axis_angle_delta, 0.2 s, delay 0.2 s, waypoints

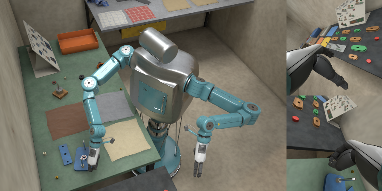R 625 -50 90, 1 1 -100, 96 27 1, 2, tips 16 38 123, 21 49 124, 4 60 126. L 400 430 282, 0 0 -100, -88 -47 0, 96, tips 15 12 123, 21 -106 124, 4 -106 125. Base. Camera 1139 559 1512, -58 -36 -73, -55 83 3

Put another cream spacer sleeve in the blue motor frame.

right position: -0.9 -1.6 6.7; rotation: -0.20 0.98 0.06 0.2; gripper: 0.1; thumb: -0.1 0.9 -0.3; index: -0.1 -0.3 -0.2; middle: 0.1 -0.8 -0.4
left position: 0.1 -0.1 0.1; rotation: 0.05 0.12 -0.99 0.8
base: 0.0 0.0 0.0
